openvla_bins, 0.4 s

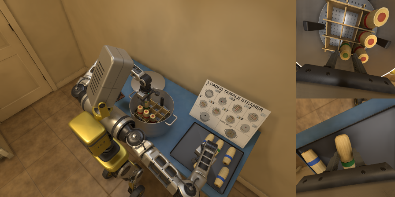R 320 382 1038, 2 63 77, -65 -58 49, 41. L -15 24 1197, 1 64 77, -67 57 -47, 43. Base. Camera 1109, -2 -64 -77

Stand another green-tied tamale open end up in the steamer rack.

102 70 114 151 73 90 85 135 103 88 111 198 162 139 128 128 128
